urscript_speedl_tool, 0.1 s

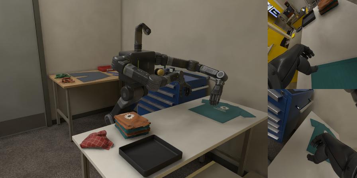R 441 545 1653, 0 100 0, 83 0 56, 35, tips 15 22 124, 21 72 125, 4 72 125, -13 73 122, -28 75 109. L 628 545 1471, 0 100 0, 62 0 79, 39, tips 15 -20 125, 21 -74 125, 4 -74 125, -13 -75 122, -28 -76 109. Base. Camera 1482, 0 29 96, 100 -2 0

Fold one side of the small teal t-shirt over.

speedl(in_tool([0.000, 0.000, 0.000, 0.00, 0.00, 0.00]), a=5) # right
rq_move(162) # right
set_thumb([0.000, 0.000, 0.000]) # right
set_index([0.000, 0.000, 0.000]) # right
set_middle([0.000, 0.000, 0.000]) # right
set_ring([0.000, 0.000, 0.000]) # right
set_little([0.000, 0.000, 0.000]) # right
speedl(in_tool([0.000, 0.000, 0.000, 0.00, 0.00, 0.00]), a=5) # left
rq_move(151) # left
set_thumb([0.000, 0.000, 0.000]) # left
set_index([0.000, 0.000, 0.000]) # left
set_middle([0.000, 0.000, 0.000]) # left
set_ring([0.000, 0.000, 0.000]) # left
set_little([0.000, 0.000, 0.000]) # left
set_base([0.095, 0.146, -0.22])
